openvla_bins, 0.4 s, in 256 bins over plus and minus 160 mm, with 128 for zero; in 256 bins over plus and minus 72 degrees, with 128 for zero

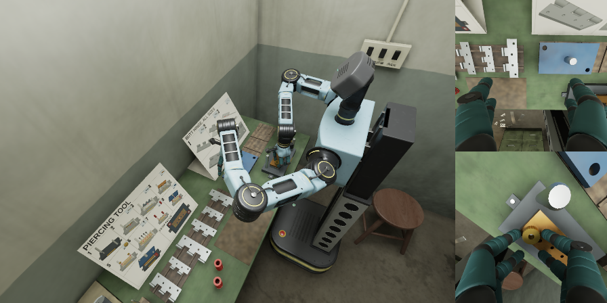R 279 53 1164, 7 66 75, -24 -72 65, 30, tips 19 -23 131, 19 23 131, -19 19 129, -19 -19 130. L 13 55 989, 8 65 75, 49 -68 54, 112, tips 19 66 131, 19 -66 131, -19 -66 131, -19 66 131. Base. Camera 1002, -8 -65 -75

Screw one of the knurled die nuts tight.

123 124 133 124 92 86 14 127 137 128 128 118 128 128 119 128 128 137 129 128 128 128 128 128 128 255 128 128 128 128 128 128 128 128 128 128 128 128 128 128 128
